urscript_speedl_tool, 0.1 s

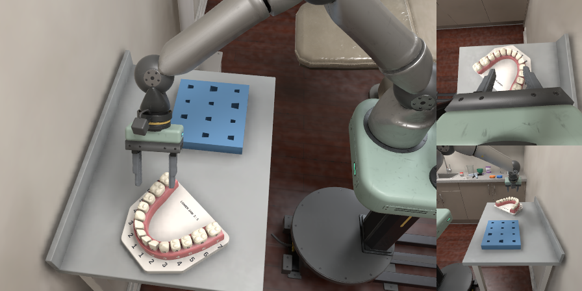R -134 725 416, -5 81 -59, -100 0 8, 60. Base. Camera 904, 0 82 57, 100 0 0

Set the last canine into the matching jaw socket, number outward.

halt
